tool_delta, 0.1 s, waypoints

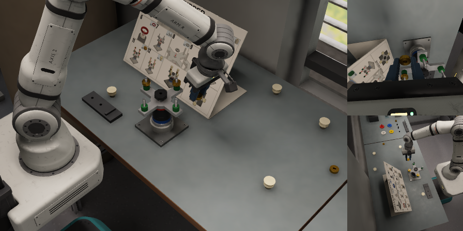R 65 889 968, -19 96 22, -76 0 -65, 24. Base. Camera 1068, 0 71 70, 100 0 0

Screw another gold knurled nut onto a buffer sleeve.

R464548501493497480489 B500500500
